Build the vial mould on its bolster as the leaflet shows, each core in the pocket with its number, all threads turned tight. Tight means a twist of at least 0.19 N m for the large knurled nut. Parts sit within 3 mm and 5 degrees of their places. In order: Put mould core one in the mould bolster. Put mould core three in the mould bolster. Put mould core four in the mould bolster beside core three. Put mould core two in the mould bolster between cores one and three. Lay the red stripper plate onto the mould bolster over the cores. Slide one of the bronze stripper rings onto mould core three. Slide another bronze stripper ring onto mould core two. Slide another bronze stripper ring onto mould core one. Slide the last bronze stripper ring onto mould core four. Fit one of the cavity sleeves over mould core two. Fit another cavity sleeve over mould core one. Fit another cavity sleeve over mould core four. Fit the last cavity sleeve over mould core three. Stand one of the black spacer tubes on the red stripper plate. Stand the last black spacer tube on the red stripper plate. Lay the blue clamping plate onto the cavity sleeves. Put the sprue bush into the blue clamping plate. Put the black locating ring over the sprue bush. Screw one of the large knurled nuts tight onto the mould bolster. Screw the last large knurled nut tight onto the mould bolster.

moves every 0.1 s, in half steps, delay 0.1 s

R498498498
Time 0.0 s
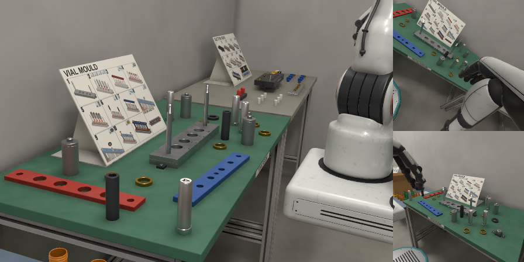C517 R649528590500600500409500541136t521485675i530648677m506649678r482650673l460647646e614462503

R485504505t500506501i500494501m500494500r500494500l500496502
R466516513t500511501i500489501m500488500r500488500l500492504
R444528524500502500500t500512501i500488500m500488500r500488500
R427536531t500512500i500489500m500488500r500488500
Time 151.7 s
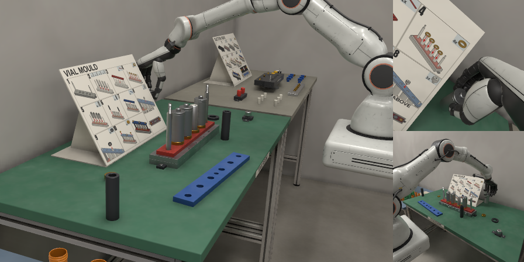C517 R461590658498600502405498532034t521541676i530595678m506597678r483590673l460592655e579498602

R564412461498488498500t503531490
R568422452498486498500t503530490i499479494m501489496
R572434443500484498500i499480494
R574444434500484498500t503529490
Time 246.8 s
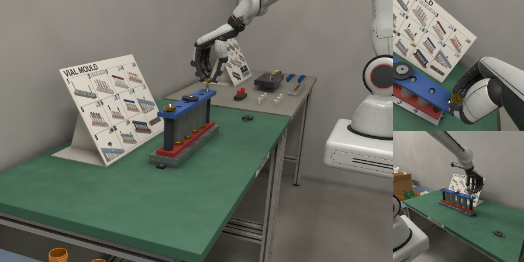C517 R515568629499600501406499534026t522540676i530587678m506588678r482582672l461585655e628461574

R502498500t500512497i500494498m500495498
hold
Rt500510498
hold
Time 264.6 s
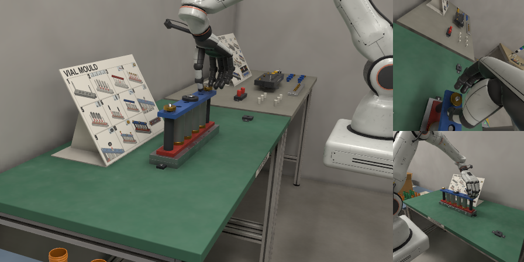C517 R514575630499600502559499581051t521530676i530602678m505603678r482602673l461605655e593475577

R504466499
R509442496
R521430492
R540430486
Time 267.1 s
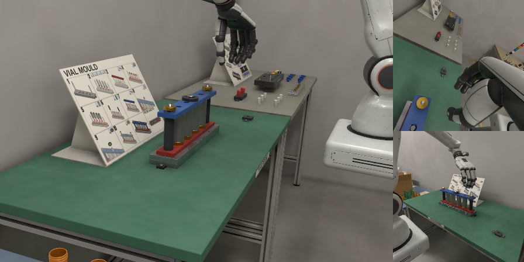C517 R530550624499600502559499581051t521530676i530602678m505603678r482602673l461605655e614464571

hold
hold
hold
hold
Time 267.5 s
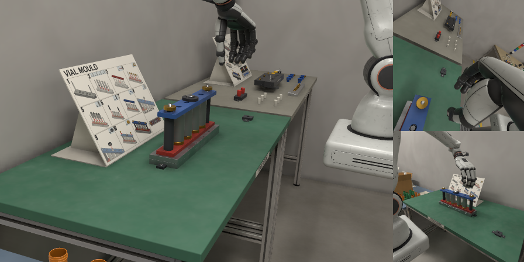C517 R530550624499600502559499581051t521530676i530602678m505603678r482602673l461605655e614464571

done
